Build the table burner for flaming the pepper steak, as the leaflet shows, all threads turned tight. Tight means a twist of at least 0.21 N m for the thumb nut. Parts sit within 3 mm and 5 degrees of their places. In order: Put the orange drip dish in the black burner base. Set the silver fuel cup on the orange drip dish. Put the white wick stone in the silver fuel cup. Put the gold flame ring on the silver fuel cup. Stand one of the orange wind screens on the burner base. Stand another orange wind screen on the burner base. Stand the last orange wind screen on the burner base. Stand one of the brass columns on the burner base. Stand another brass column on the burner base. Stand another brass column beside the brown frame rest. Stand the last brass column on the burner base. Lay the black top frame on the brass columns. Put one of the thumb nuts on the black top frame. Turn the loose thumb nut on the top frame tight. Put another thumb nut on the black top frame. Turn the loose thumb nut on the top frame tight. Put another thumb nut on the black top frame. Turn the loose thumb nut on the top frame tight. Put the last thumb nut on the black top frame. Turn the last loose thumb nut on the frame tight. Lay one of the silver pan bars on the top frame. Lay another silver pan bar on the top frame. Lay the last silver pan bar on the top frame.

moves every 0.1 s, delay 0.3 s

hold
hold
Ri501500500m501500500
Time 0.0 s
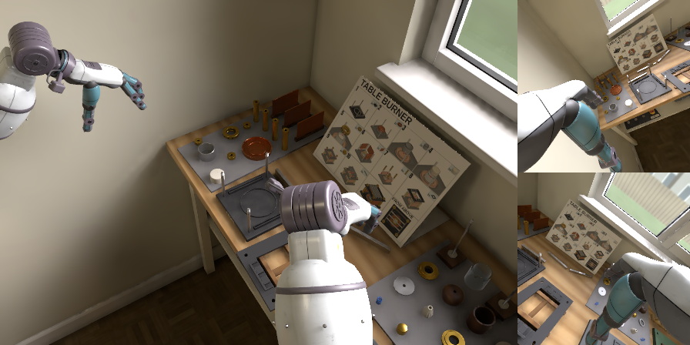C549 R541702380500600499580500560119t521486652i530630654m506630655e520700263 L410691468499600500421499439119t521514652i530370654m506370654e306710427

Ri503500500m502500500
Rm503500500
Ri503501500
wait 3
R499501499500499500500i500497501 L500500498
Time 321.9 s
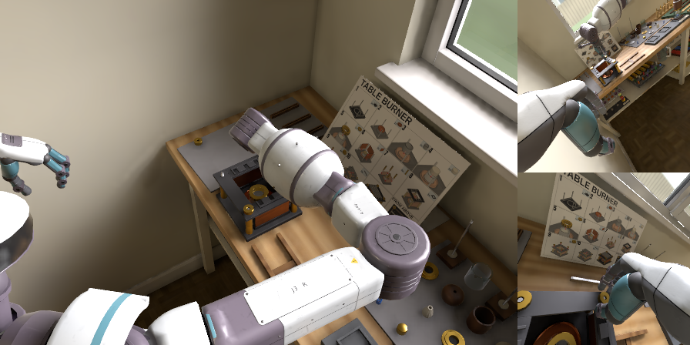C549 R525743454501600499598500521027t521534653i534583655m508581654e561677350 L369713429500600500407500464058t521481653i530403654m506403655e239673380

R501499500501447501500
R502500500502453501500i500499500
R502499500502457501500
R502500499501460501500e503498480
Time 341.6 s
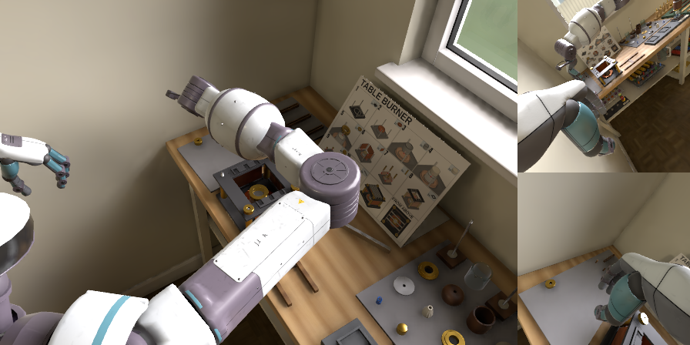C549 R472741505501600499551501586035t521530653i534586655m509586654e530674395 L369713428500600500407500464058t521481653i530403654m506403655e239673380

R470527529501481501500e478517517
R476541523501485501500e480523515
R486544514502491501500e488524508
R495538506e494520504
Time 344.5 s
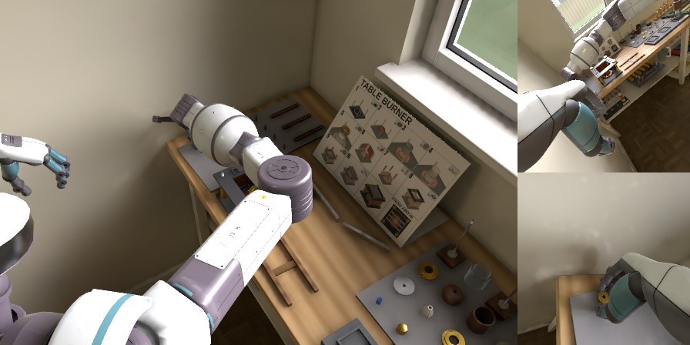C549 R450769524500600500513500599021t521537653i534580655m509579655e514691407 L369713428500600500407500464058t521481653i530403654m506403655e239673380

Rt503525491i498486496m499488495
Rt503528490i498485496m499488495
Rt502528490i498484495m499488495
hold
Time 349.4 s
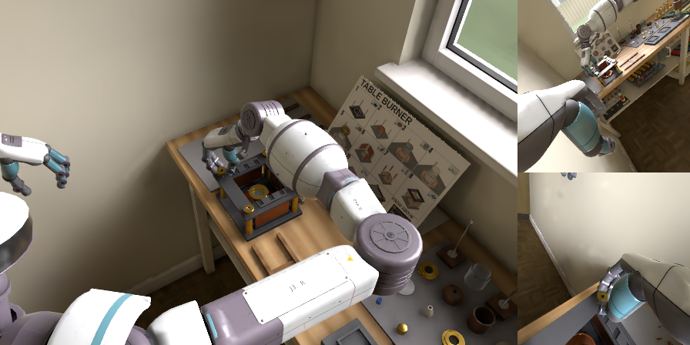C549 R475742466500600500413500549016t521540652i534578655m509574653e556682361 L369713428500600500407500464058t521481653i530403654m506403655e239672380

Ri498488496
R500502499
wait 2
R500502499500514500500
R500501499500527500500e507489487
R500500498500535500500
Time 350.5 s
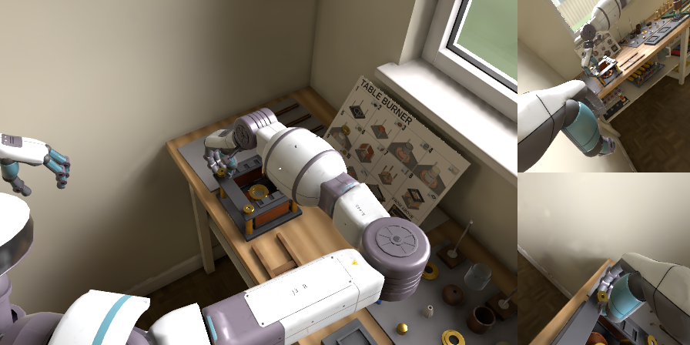C549 R475743466500600499440501580016t520539652i534578654m509574654e558678356 L369713428500600500407500464058t521481653i530403654m506403655e239673380

R497500500501541499500t506519494i498487496e492537511
R497500500501546499500e486536521
R497500500500552499500
R497500501500555499500i498488496
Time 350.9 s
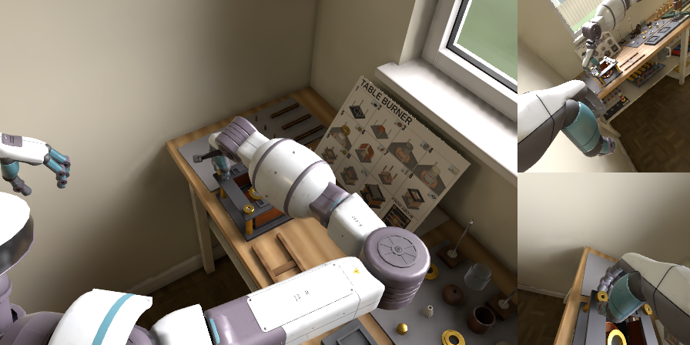C549 R475743466500600499488501599016t520539652i534578654m509574653e557688356 L370713428500600500407500464058t521481653i530403654m506403655e239672380

R497501502500558499500t503509498i499494498m500498499e467511551
R497501502500560499500t500501500i500501500m500501500
R497500502499547498500t501500500
R497500502499524498500t501500499i500502500m500501500
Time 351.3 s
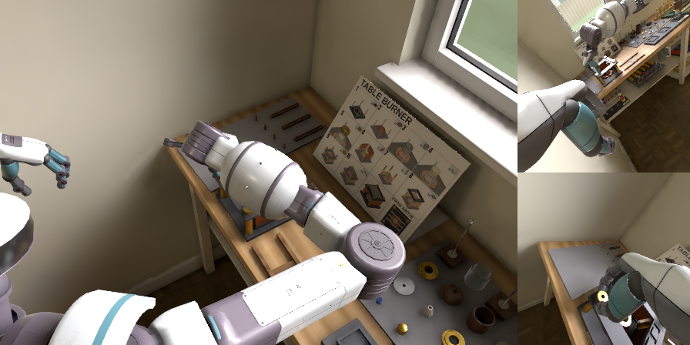C549 R475743465499600500558501582016t520539652i534577654m509574653e549696370 L369713428500600500407500464058t521481653i530403654m506403655e239672380

Rm500501500
Rt502499500i500502500
Rt502499500i500503500m500502499
R499500501500495500500t502499500i500502500
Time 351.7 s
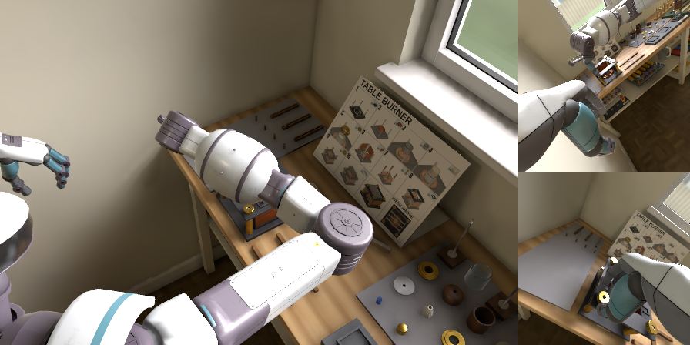C549 R474743466500600500586500551021t518536652i534579654m509577654e540700381 L369713428500600500407500464058t521481653i530403654m506403655e239672380

R500500501500476500500t501499500m500502500e517490481
R501499500500456500500m500501500
R503497498500445500500t499500500e536485452
R502497497501443501500t499501500m500499500
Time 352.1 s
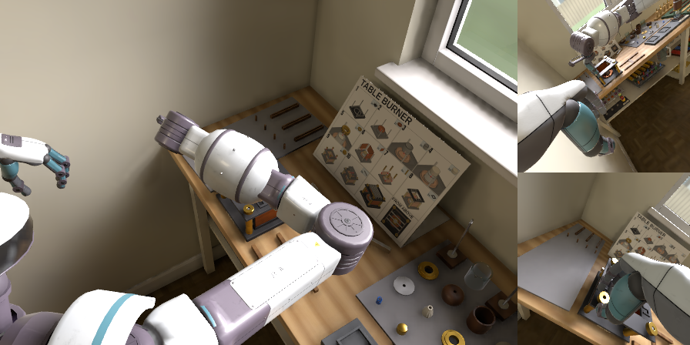C549 R473743466500600500579500561025t521535652i534581654m509579653e542699379 L369713428500600500407500464058t521481653i530403654m506403655e239672380

R502498499501446501500t500501500m500501500
R501499500501450501500t501500500e521486464
R501500501501454502500t501499501m500502501
R501499501501457502500i500501500m500502501
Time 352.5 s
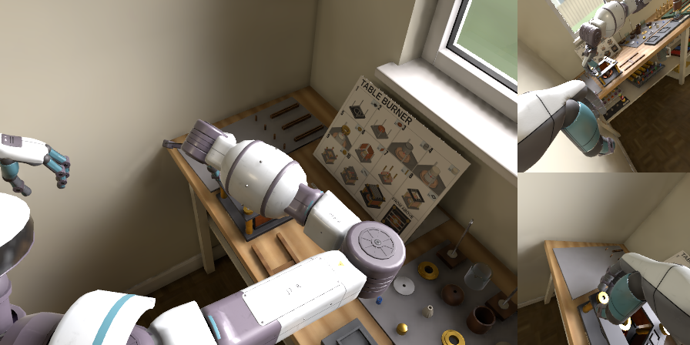C549 R474742465502600499516501599025t520535652i534581654m509579653e554694362 L370713428500600500407500464058t521481653i530403654m506403655e239673380

R502500501500460502500e505496490
R502499501500461501500
R501499501500461501500
R500500501500461501500
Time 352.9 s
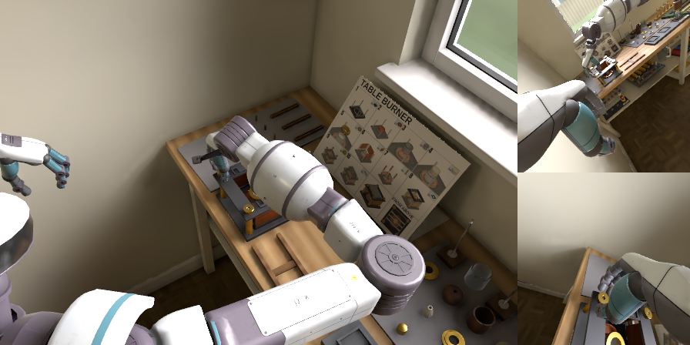C549 R474742466502600500457501590027t521534653i534582654m509582654e558690355 L369713428500600500407500464058t521481653i530403654m506403655e239673380

R501500502499460501500
R500500501499458501500e483527525
R499500501499455500500e475537533
R500502500499450500500
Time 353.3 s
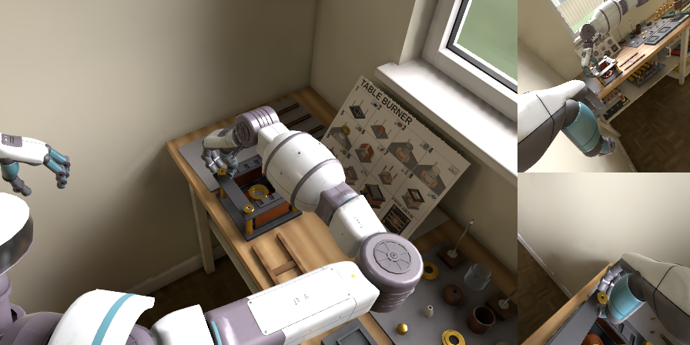C549 R475742466501600501417501555028t521534653i534582654m509582654e556692359 L369713428500600500407500464058t521481653i530403654m506403655e239672380

R500501501499445500500t501503500i500499500m500498500
R499501501499442499500t501506500i500496500m500495500
R498501501499448499500i500501500e465497546
R498500501499468499500t500501500i500501500m501500500
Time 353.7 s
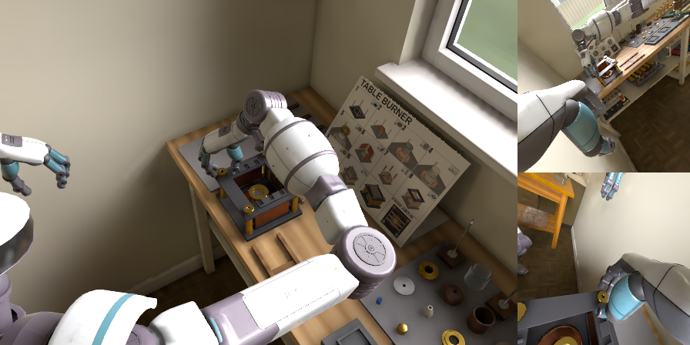C549 R475742466500600501400500491027t521535653i534583654m509582654e545702373 L370713428500600500407500464058t521481653i530403654m506403655e239672380

R500500500498494499500t500508497i499498499m500499498
R501500498499523499500t501516495i499492498m500495497
R502500498499543499500t502520494i499491498m499492497e528501465
R501499497500553500500t504524491i499489497m499491497
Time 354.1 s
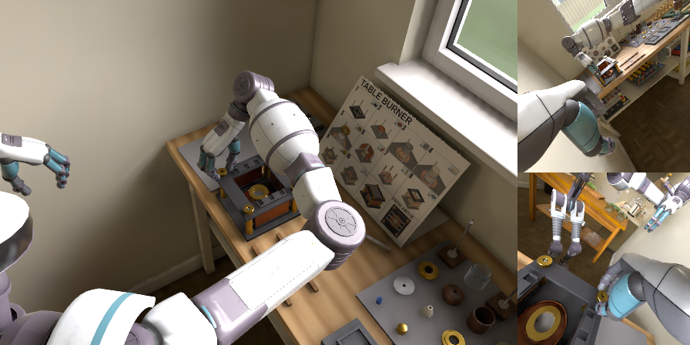C549 R474743467499600500415500448021t522538653i534582654m509579654e537702384 L369713428500600500407500464058t521481653i530403654m506403655e239672380

R500499497500554501500t505523492i498489497
R499498498501552501500i498488496m500492497e529495455
R498498498501549501500t505521493i498488497m500494498
R498498498501546501500t505520493
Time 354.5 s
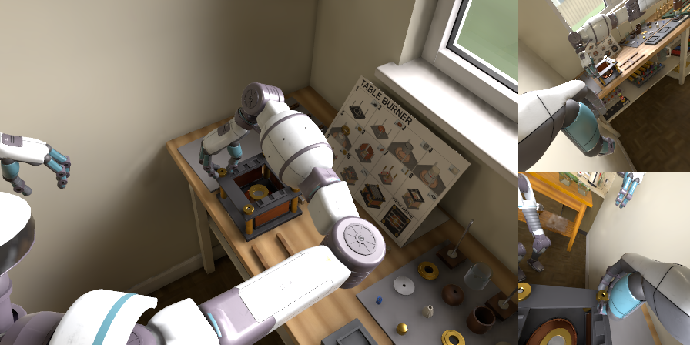C549 R475743467501600499400501509015t520542652i534580654m508575652e548702370 L370713428500600500407500464058t521481653i530403654m506403655e239673380

R498499498501544502500t504518494i498490497m500497499
R497499499501542501500t504516495i498491497
R496499499501542501500t504515496i498492498m500498500e502516489
R497499500501543500500t504514496m500499500e494530497
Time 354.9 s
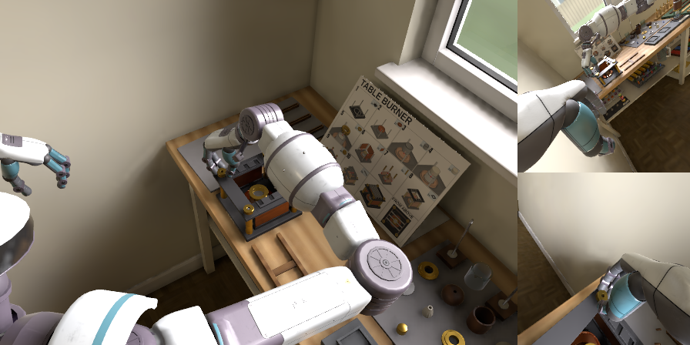C549 R475743466501600499426501568015t520541652i534580654m508574652e555699357 L370713428500600500407500464058t521481653i530403654m506403655e239672380

R497500500501545500500
R497499501501546500500t505514496i499493498
R496500501500548500500t505513496
R497500502500551499500t504512497i499494499m501500500
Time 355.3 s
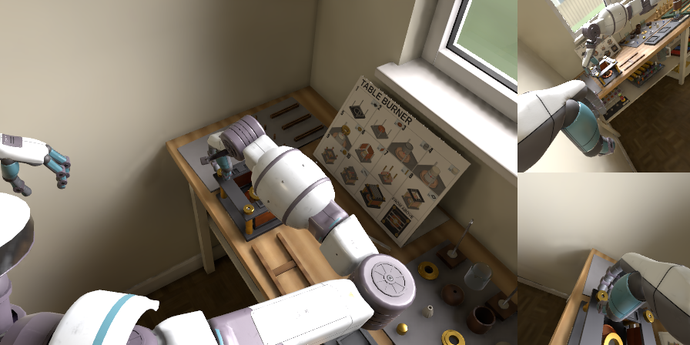C549 R475743465500600499476501597016t520540653i533579654m508574653e555707355 L370712428500600500407500464058t521481653i530403654m506403655e239672380

R497500503500554499500t502506499i500497499
R497500503500554499500t500501500i500501500m500501500e465515548
R497500503500542499500t500501500
R498500503500522498500t502501499i500502500
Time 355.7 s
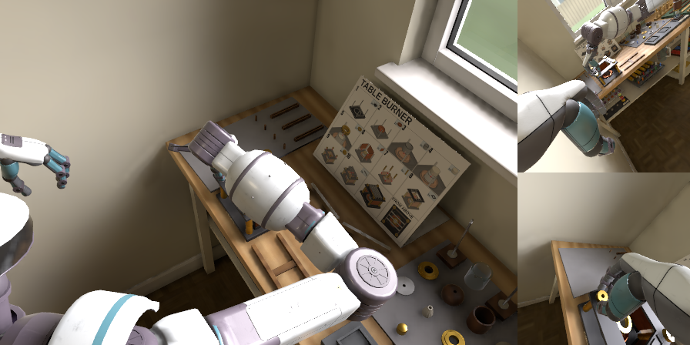C549 R475743465499600500543501590017t519539653i533579654m509574653e547713366 L370713428500600500407500464058t521481653i530403654m506403655e239672380

Rt502501499i500502500m500501500
Rt502500499i500502500m500502500
Rt502500499i500502500m500503500
R499500501500495500500t502500500i500501500m500503500
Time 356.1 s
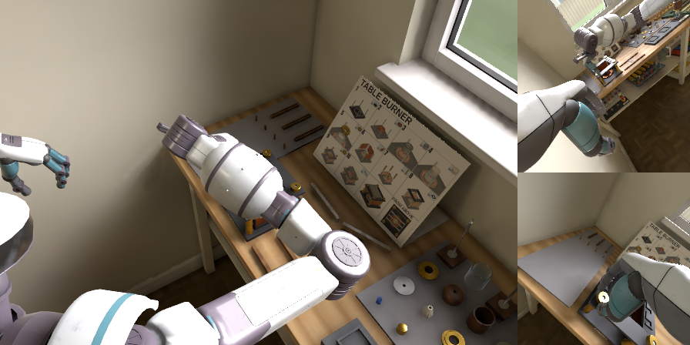C549 R474743466500600500574500568021t518536653i534581654m508575653e539716375 L369713428500600500407500464058t521481653i530403654m506403655e239673380

R500499501500477500500i500499500
R501498500500459500500i500498500e529486465
R502498498500449500500m500499500
R502498498500447501500
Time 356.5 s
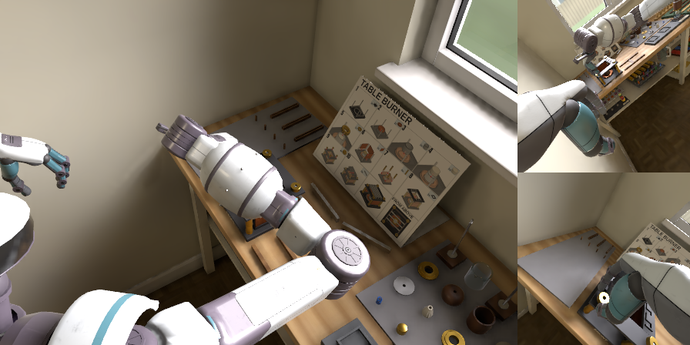C549 R473743466500600500565500576025t520535653i534582654m508579653e541715373 L369713428500600500407500464058t521481653i530403654m506403655e239673380

R502499499501449501500t499502499e524485464
R502499501501451502500t499499500m500501500e520480472
R501499501501454502500t500498500i500501500m501503501
R501499501500456502500
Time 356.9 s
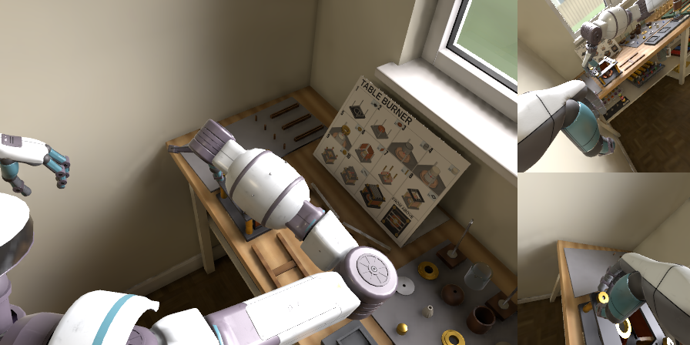C549 R474742466502600499501501600023t521536653i534581654m508578653e552709359 L370713428500600500407500464058t521481653i530403654m506403655e239672380

R501499501500457501500
R502499501500457501500
R501500501500457501500m500501500e492502516
R500500501500455501500
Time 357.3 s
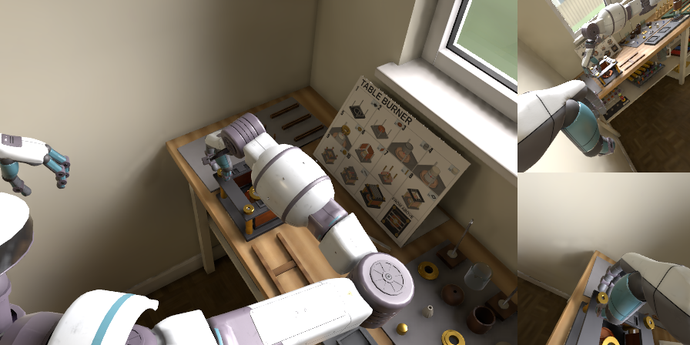C549 R474742466502600500442501582027t521534653i534581654m509581654e555705355 L369713428500600500407500464058t521481653i530403654m506403655e239672380

R500500501499453501500
R499500501499450500500
R499501501499448500500t501499501i500501501e471501545
R499501501499446500500t501503501i500501501m500497501
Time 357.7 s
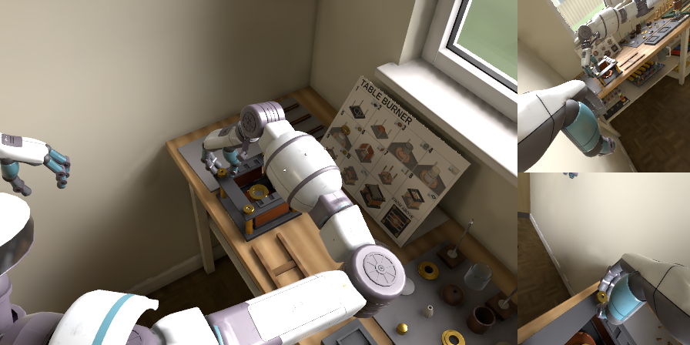C549 R475742466501600501406500533027t521534653i534582654m509582654e550707363 L369713428500600500407500464058t521481653i530403654m506403655e239673380

R499501501499446499500t501504500i500501500m500496500
R498501501499459499500t500505500m500495500
R499500501499479499500t500503499i500496499m500499499
R501500499499506499500t501512497i499491499m500496498e504497497
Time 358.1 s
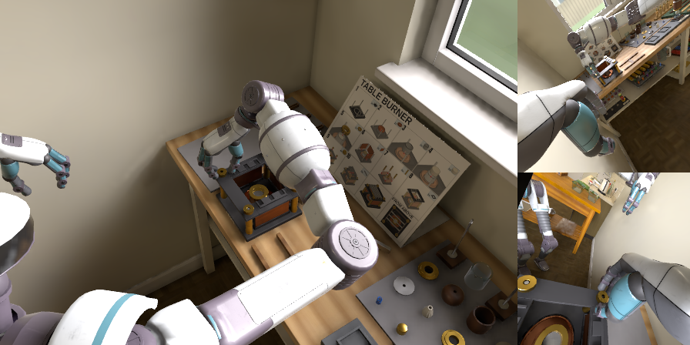C549 R475743466499600501407500462024t522536653i534583655m509580655e539707380 L369713428500600500407500464058t521481653i530403654m506403655e239673380

R501500498499532499500t502522493i498487497m499491496
R502500498499548500500t502523492i498488497
R501500498500554500500t504523491i498488496m499492496e533501454
R500499498501553501500t504522493m500492497
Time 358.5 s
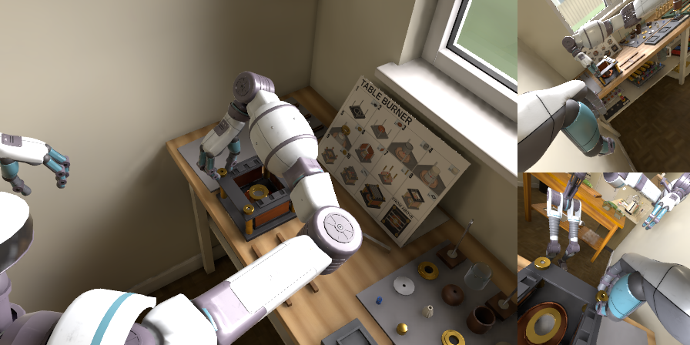C549 R474743467501600500407501462017t521540653i533579654m509576653e538707381 L369713428500600500407500464058t521481653i530403654m506403655e239673380

R500499498501551501500t504519494i499488497
R499499498501549501500t504518494i499489497m500493498
R499499499501546501500t504517495i499490497m500494498e519491469
R498500499501544501500t504515495i498491497m500495498
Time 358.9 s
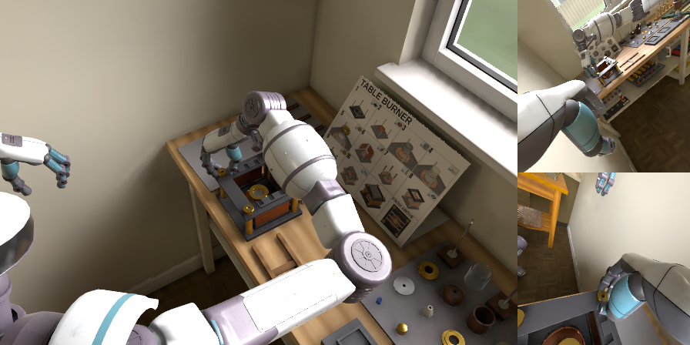C549 R475743466501600499406501533016t520541652i533579654m509576653e550706364 L369713428500600500407500464058t521481653i530403654m506403655e239672380

R498499499501543501500t504514496i498492498e508501483
R498500499501543501500t504513496i499493498m500496499
R498500500501544500500i499493498m500497499
R498500500501545500500
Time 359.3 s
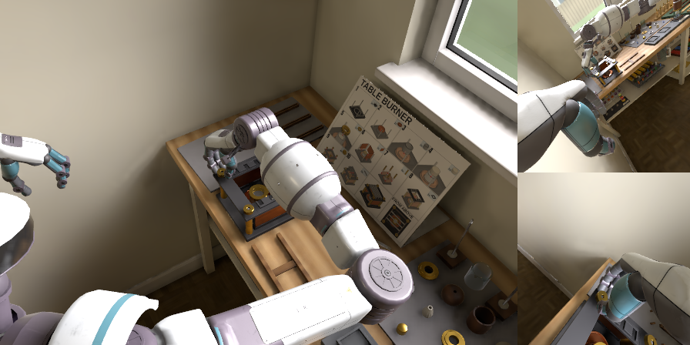C549 R475743466501600499442501582017t520540653i534579654m509575653e555704355 L369713428500600500407500464058t521481653i530403654m506403655e239672380

R497500500500547500500t504513497
R497500501500550500500
R497500502500553499500t503510498i499495499m500498499e475512539
R497500502500554499500t501503499i500499500m500499500
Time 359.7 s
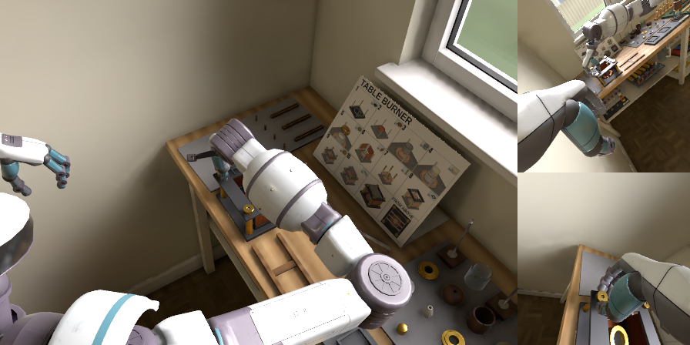C549 R475743465499600499500501600017t521540653i534579654m509575653e553708357 L369713428500600500407500464058t521481653i530403654m506403655e239672380

R497500502500549498500t500500499i500501500m500501500
R497501502500532498500
Rt502500500i500502500m500501500
Ri500502500m500501500
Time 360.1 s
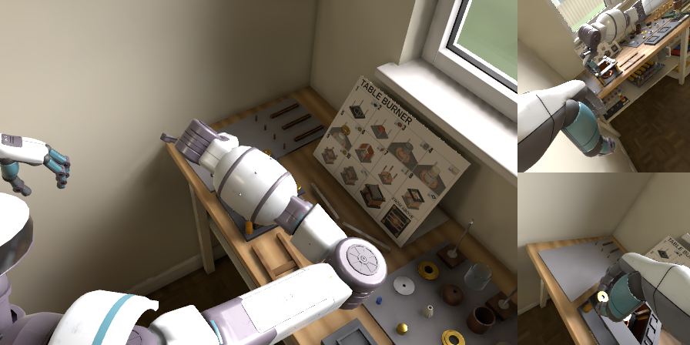C549 R474743466499600500565501576019t519537653i534578654m509576653e543713372 L369713428500600500407500464058t521481653i530403654m506403655e239672380

Rt502500500i500503500m500502500
R500500500t502500500i500501500m500502500
R500499501499487500500e511493490
R500499501500467500500
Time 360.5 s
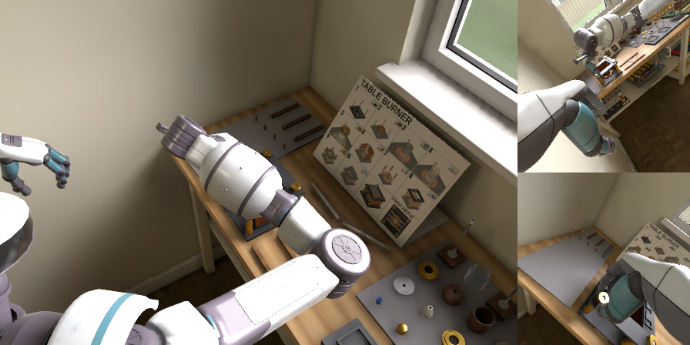C549 R474743466500600500573500568023t520536653i534581654m509578654e539715376 L369713428500600500407500464058t521481653i530403654m506403655e239672380

R502498499500452500500
R503497498501447501500t500501499e532483456
R503497499501448501500
R502498500501450501500e521483468
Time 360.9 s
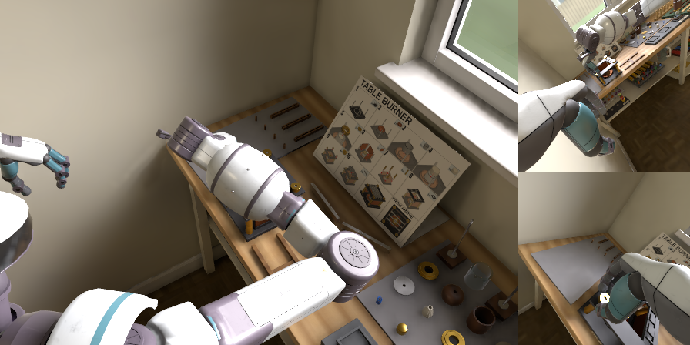C549 R473743466501600499544500590025t521535653i534581654m509579654e546711368 L369713428500600500407500464058t521481653i530403654m506403655e239673380

R501500501500453502500e515484478
R501499501500455502500t499500500m500501500
R501499501500456502500t499499501
R501499500501457501500
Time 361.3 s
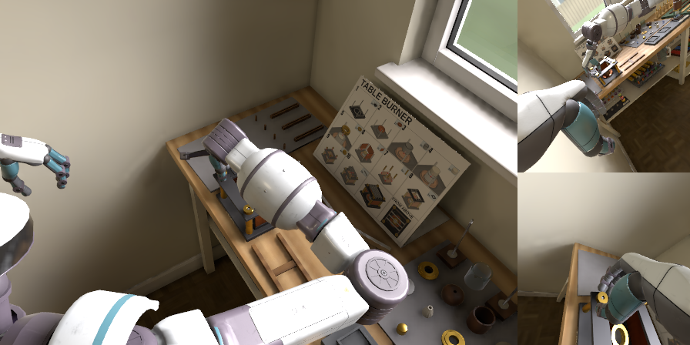C549 R474742466502600499476501597024t521536652i534581654m509579654e555704356 L369713428500600500407500464058t521481653i530403654m506403655e239672380

R501499501500457501500
R501500501500456501500
R500500502499454501500t501500500i500501500m500501500e484505528
R500501501499452500500
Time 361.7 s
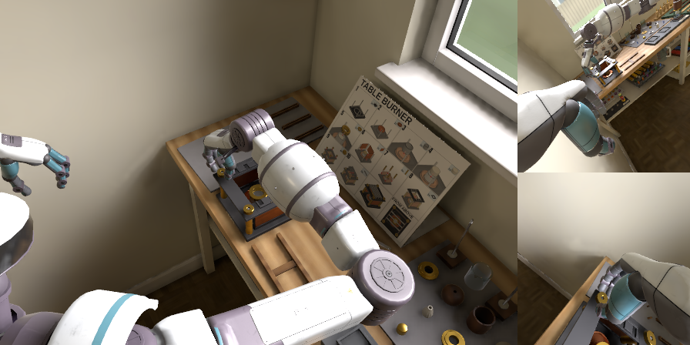C549 R475742466502600500426501567026t521535653i534581654m509580654e554704357 L369713428500600500407500464058t521481653i530403654m506403655e239672380

R499500501499449500500
R499501501499447500500t500502500i500499500m500499501e469501546
R499501501499446500500t500505500i500496500m500497501
R499501501499450499500m500496500
